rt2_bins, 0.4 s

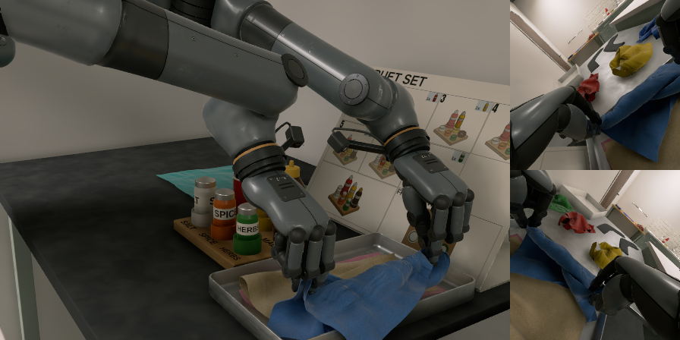R 611 -1 64, 2 -1 -100, 81 -58 2, 0, tips 16 42 122, 24 54 123, 6 45 63, -14 43 56. L 758 130 68, 13 -8 -99, -72 68 -15, 0, tips 13 -41 124, 24 -50 125, 6 -45 64, -14 -43 56. Base. Camera 749 -626 390, -29 91 -28, 95 31 1

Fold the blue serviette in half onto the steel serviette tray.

0 129 127 122 128 128 128 255 128 128 128 128 128 128 128 128 128 128 128 128 128 130 128 128 128 125 254 128 128 128 128 128 128 128 128 128 128 128 128 128 128 128
